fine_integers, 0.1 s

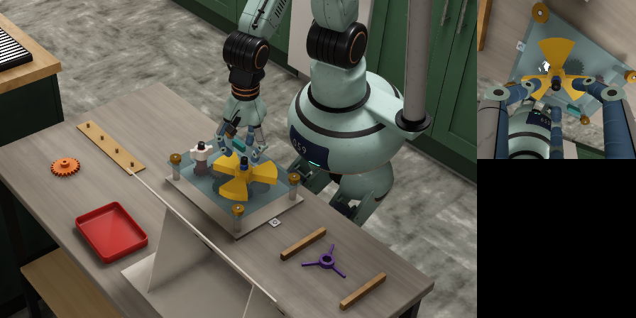R 340 90 139, -1 0 -100, 1 -100 0, 53, tips 0 -34 147, 30 17 147, -30 17 147. Base. Camera 1171 1030 1115, -51 -59 -63, -77 64 2
34020,8974,13933,-31392,-116,109,5275,0,-3422,14666,2968,1741,14662,-2992,1716,14691,0,0,0

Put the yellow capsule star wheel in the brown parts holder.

34059,8930,13900,-31375,-92,114,5278,0,-3366,14662,2995,1764,14670,-2992,1740,14693,-8,-9,0
